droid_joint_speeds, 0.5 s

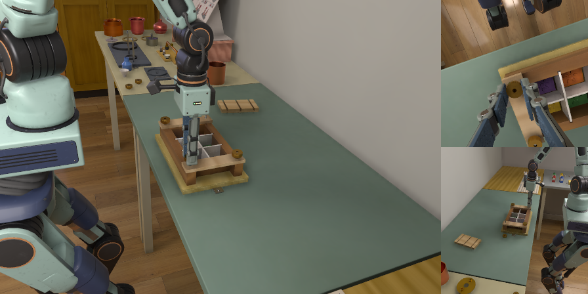R joints 63 20 46 135 -27 33 -172, 338 -116 100, 0 0 -100, 7 100 0, 25. Torso joints 372. Base. Camera 98 -815 564, 36 78 -51, 92 -38 6

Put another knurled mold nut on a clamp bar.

[-0.03, 0.04, -0.03, 0.00, -0.07, -0.02, 0.16, 1.00, 0.000, 0.000, 0.000, 0.000]
